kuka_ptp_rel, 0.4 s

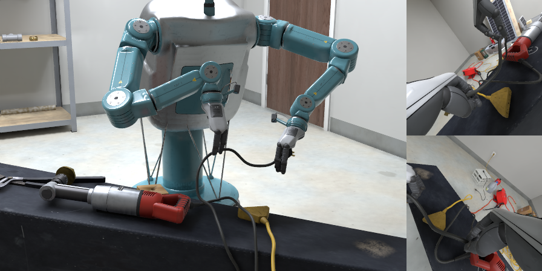R joints 73 31 -60 125 35 -112 86, 523 -124 603, -24 8 -97, 92 -30 -25, 5, tips 14 32 126, 21 51 126, 2 54 128. L joints 103 40 -115 107 18 -23 72, 579 61 527, 5 -23 -97, -69 69 -20, 0, tips 14 -58 115, 21 -46 120, 3 -51 122. Torso joints 14. Camera 1961 -900 1101, -86 43 -27, 45 89 0

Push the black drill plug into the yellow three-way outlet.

R: PTP_REL {A1 2.05, A2 0.41, A3 -1.56, A4 -0.89, A5 2.40, A6 0.66, A7 0.82}
R: GRIP(0.0)
L: PTP_REL {A1 -1.21, A2 0.35, A3 1.35, A4 1.60, A5 -1.11, A6 -1.97, A7 0.79}
L: GRIP(44.6)
L: SET_thumb({thumb_x 0.0, thumb_y 9.5, thumb_z 1.1})
L: SET_index({index_x -2.0, index_y -21.7, index_z -1.4})
L: SET_middle({middle_x 1.7, middle_y -5.1, middle_z 1.0})
SET_torso({t1 1.5})
